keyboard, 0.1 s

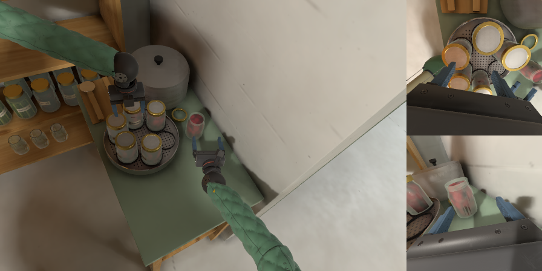R 163 915 567, -9 16 98, 100 0 9, 96. L -143 784 581, 0 100 0, 95 0 30, 82. Base. Camera 1811, 14 83 54, 99 -16 0

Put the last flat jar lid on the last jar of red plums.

R> a3 r1 w5 q4 L> a10 f3 w10 q7
